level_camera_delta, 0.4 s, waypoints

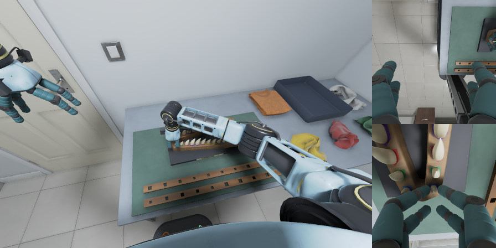R -65 610 352, -6 100 -3, 16 -2 -99, 10, tips 18 -13 130, 19 13 131, -19 11 130, -19 -13 130. L -380 281 268, 0 100 0, 98 0 21, 112, tips 19 66 131, 19 -66 131, -19 -66 131, -19 66 131. Base. Head -12 52. Camera 711, 0 79 61, 100 0 0

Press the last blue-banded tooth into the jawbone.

R557448489500500500530t500485500i500515500m500518501r500484501 L500500500500500500500 B500500500
